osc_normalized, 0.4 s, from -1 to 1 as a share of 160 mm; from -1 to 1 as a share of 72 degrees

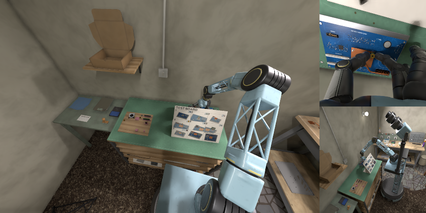R 810 -4 885, 0 1 -100, -27 96 1, 11, tips 0 -19 176, 30 106 170, 0 16 178, -30 105 171. Base. Head 15 48. Camera 16 223 1742, 65 17 -74, 26 -97 0

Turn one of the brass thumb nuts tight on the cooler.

[0.002, -0.001, 0.002, -0.001, 0.007, -0.605, 1.00, 0.000, 0.000, 0.000, 0.000, 0.000, 0.000, 0.000, 0.000, 0.000, 0.000, 0.000, 0.000, 0.000, 0.000, 0.000, 0.000, 0.000]
